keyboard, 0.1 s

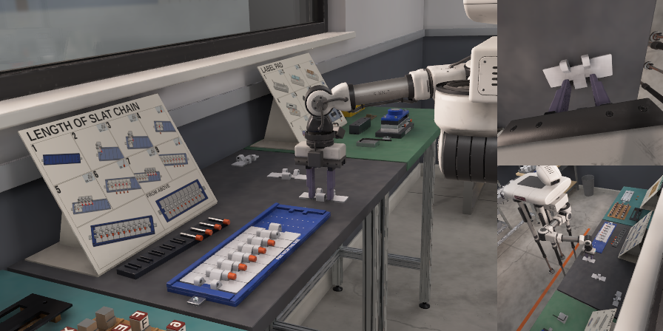R 149 459 1325, 0 100 0, 90 0 -43, 35. Base. Camera 477, -1 28 96, 100 5 0

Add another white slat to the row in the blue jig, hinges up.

> x26
